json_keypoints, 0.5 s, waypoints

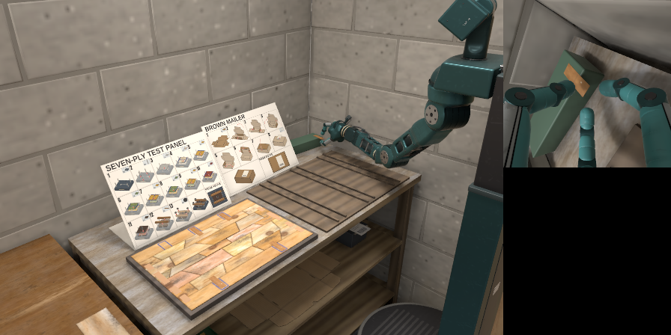R 751 -272 59, 80 -18 -57, -56 7 -82, 34, tips 0 -25 152, 22 13 152, -22 13 153. Base. Camera -461 1303 867, 67 -60 -44, -68 -73 -3
{"arm": {"points": [655.0, -250.5, 127.3, 766.6, -273.9, 81.4, 736.2, -270.0, 37.1], "thumb": [0.0, -25.0, 152.3], "index": [21.8, 12.6, 152.3], "middle": [-22.1, 12.8, 152.7]}, "base": [0.0, 0.0, 0.000]}

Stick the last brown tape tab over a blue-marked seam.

{"arm": {"points": [671.5, -254.2, 121.7, 783.6, -276.0, 76.0, 752.7, -272.5, 31.1], "index": [22.8, 12.7, 153.1], "middle": [-22.5, 12.4, 152.6]}}
